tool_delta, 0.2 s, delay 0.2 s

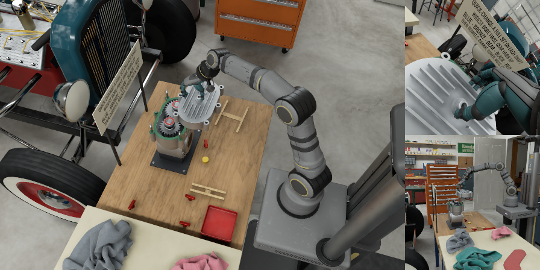R -27 947 823, 11 99 -3, -95 11 30, 50, tips 14 6 105, 21 69 105, 5 68 105. Base. Camera 2028, 1 83 56, 100 -1 0

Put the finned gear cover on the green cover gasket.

R524573491500500497485t504547485i497474494m499476492 B500500500
